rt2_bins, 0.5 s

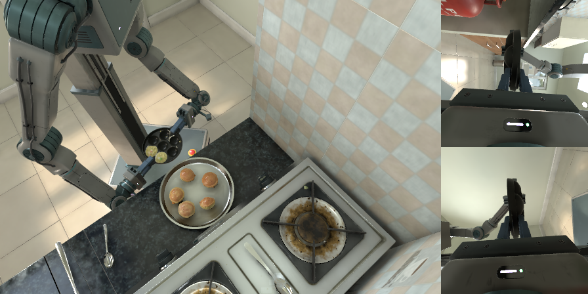R 115 -220 673, 47 88 2, 1 2 -100, 17. L 184 -73 680, -41 -91 0, -1 1 100, 18. Camera 517 -694 1728, -10 47 -87, 99 13 -4

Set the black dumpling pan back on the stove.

0 128 128 128 128 128 128 255 130 132 128 128 128 128 135
